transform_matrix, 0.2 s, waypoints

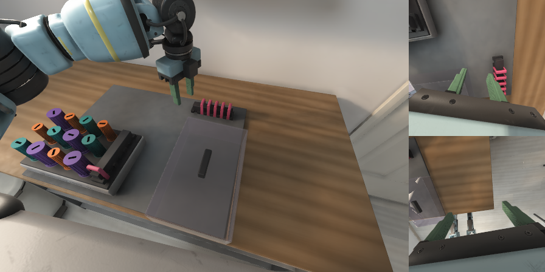R 411 -282 1083, 0 0 -100, 0 -100 0, 110. L 588 153 911, -1 0 -100, 90 -44 -1, 46. Base. Head 11 52. Camera 212 15 1224, 60 12 -79, 20 -98 0
right matrix: 1.000 0.000 0.000 0.411 0.000 -1.000 -0.001 -0.282 0.000 0.001 -1.000 1.083; gripper: 0.110
left matrix: 0.436 0.900 -0.010 0.588 0.900 -0.436 -0.002 0.153 -0.006 -0.009 -1.000 0.911; gripper: 0.046
base: 0.000 0.000 0.000
head: 0.200 0.908

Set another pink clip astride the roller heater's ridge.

right matrix: 1.000 0.000 0.000 0.411 0.000 -1.000 0.000 -0.282 0.000 0.000 -1.000 1.083
left matrix: 0.238 0.971 -0.003 0.633 0.971 -0.238 -0.001 0.126 -0.002 -0.003 -1.000 0.902
